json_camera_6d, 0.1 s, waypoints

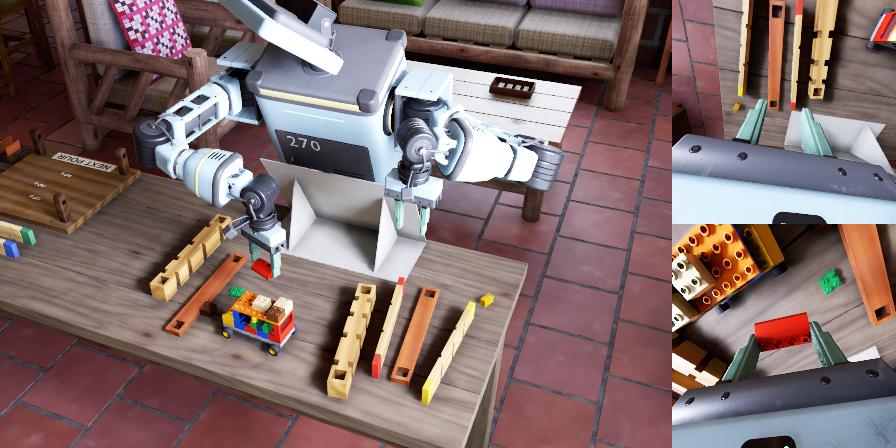R -171 100 1785, 1 82 57, -71 -40 58, 63. L 162 3 1587, 1 81 58, -89 -26 38, 43. Base. Camera 1244, -2 -81 -58
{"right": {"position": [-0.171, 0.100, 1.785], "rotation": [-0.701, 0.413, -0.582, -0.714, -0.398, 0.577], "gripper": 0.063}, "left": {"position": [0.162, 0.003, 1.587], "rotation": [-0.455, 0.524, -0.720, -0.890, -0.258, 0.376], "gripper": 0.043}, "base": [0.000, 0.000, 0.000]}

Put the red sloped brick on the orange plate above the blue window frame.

{"right": {"position": [-0.172, 0.096, 1.777], "rotation": [-0.766, 0.373, -0.523, -0.643, -0.437, 0.629], "gripper": 0.053}, "left": {"position": [0.162, 0.003, 1.587], "rotation": [-0.454, 0.524, -0.721, -0.891, -0.251, 0.379], "gripper": 0.043}, "base": [0.000, 0.000, 0.000]}
